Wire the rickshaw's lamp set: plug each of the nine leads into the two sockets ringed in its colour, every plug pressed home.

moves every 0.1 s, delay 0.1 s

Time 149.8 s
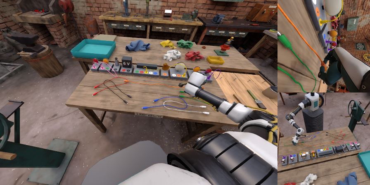C551 R622629369565574483525500597003t520533607i519556607m507545563r490542556l478542551e612580278

R454506511513507515500
R449503513518509520500
R448500513521511524500
R452497512522511526500
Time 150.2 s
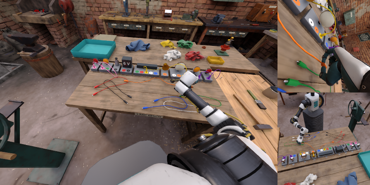C551 R600632375540592496540486591001t516534606i524556608m507545563r490542556l478542551e599601278

R455495513522512527500
R457495513522512527500
R460494517523512526500t504510495i497488491
R463493522523511526500
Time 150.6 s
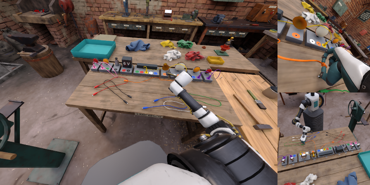C551 R581631382504597524561479576001t516535606i523556608m507545563r490542556l478542551e593608278

R470493530522511526500
R475493537522511526500
R483494544521511525500
R488495548520511523500
